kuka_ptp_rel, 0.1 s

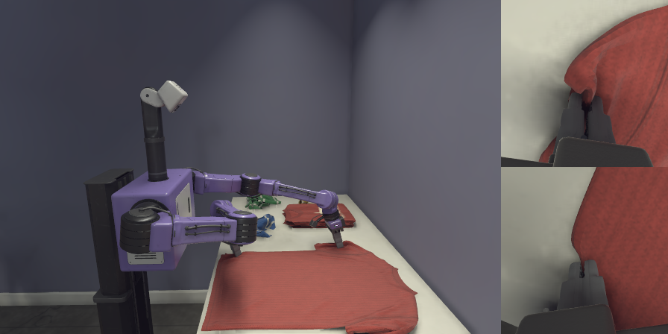R joints 81 -20 78 91 -87 -95 109, 280 224 818, 25 14 -96, 57 -82 2, 3. L joints 81 26 87 42 -73 -77 44, 719 282 819, 27 -1 -96, 9 -100 3, 7. Torso joints 705. Base. Camera 394 -1051 1456, -3 98 -21, 100 3 -3

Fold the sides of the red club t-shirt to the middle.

R: GRIP(0.5)
L: PTP_REL {A1 0.01, A2 -0.04, A3 -0.04, A4 -0.05, A5 0.02, A6 0.00, A7 -0.01}
L: GRIP(8.1)
